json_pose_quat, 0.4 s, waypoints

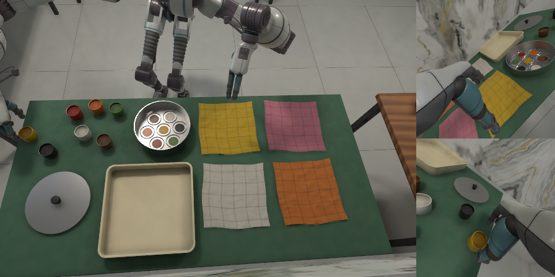R 831 -320 895, 0 1 -100, 94 35 1, 54, tips 22 7 153, 22 109 154, 8 54 93. L 478 480 1010, 0 0 -100, -100 0 0, 119, tips 21 13 152, 30 -130 154, 6 -130 154. Base. Camera 1148 477 1850, -43 -5 -90, -22 97 5
{"right": {"position": [0.831, -0.320, 0.895], "rotation": [0.001, -0.570, -0.821, -0.005], "gripper": 0.054, "thumb": [0.022, 0.007, 0.153], "index": [0.022, 0.109, 0.154], "middle": [0.008, 0.054, 0.093]}, "left": {"position": [0.478, 0.480, 1.010], "rotation": [0.001, 0.707, -0.707, 0.000], "gripper": 0.119, "thumb": [0.021, 0.013, 0.152], "index": [0.030, -0.130, 0.154], "middle": [0.006, -0.130, 0.154]}, "base": [0.000, 0.000, 0.000]}

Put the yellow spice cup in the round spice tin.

{"right": {"position": [0.832, -0.322, 0.846], "gripper": 0.049, "thumb": [0.021, 0.011, 0.153], "index": [0.021, 0.104, 0.154], "middle": [0.009, 0.054, 0.093]}}
